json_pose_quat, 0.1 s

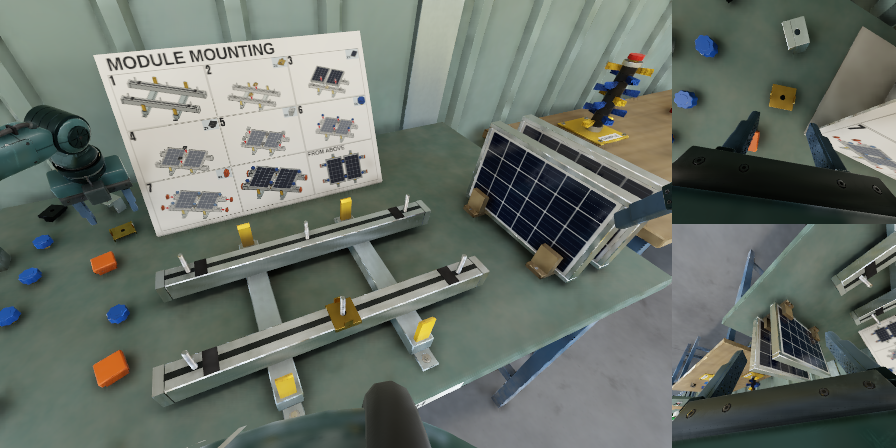R 437 -352 260, 51 -1 -86, 0 100 -1, 110. L 528 544 88, 18 21 -96, 71 -71 -3, 66. Base. Head 8 43. Camera 111 12 508, 72 11 -68, 15 -99 0
{"right": {"position": [0.437, -0.352, 0.260], "rotation": [0.263, -0.003, 0.965, -0.006], "gripper": 0.110}, "left": {"position": [0.528, 0.544, 0.088], "rotation": [0.066, -0.916, -0.376, -0.123], "gripper": 0.066}, "base": [0.000, 0.000, 0.000], "head": [0.148, 0.750]}

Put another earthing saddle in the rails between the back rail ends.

{"right": {"position": [0.437, -0.352, 0.259]}, "left": {"position": [0.542, 0.566, 0.072], "rotation": [0.071, -0.904, -0.400, -0.130]}}
